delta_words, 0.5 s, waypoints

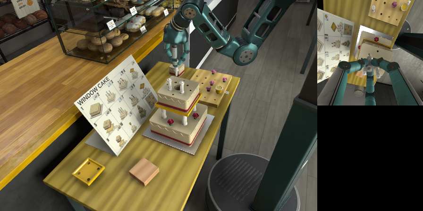R 37 478 820, 0 100 1, 75 1 -66, 8, tips 0 -13 152, 9 5 152, -11 7 152. Base. Camera 782, -5 65 76, 100 7 0

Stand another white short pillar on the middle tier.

R left 7 down 14 near 11 ccw 1 close 8t500510495i487493492m513492492 B500500500
